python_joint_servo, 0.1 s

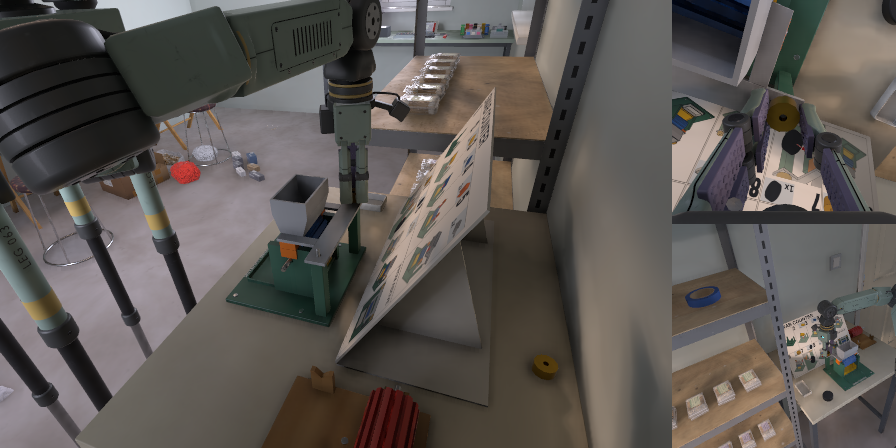R joints 47 109 -75 124 -66 91 59, 578 128 140, 0 1 -100, -35 94 1, 25. Torso joints 618. Base. Camera 753 -410 435, -30 78 -54, 94 33 -5
arm.servo_j([0.818, 1.909, -1.311, 2.158, -1.147, 1.581, 1.037])
arm.gripper.move(0.025)
torso.move(0.618)
base.move(0.000, 0.000, 0.000)

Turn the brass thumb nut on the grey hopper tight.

arm.servo_j([0.822, 1.914, -1.316, 2.160, -1.142, 1.580, 1.563])
arm.gripper.move(0.016)
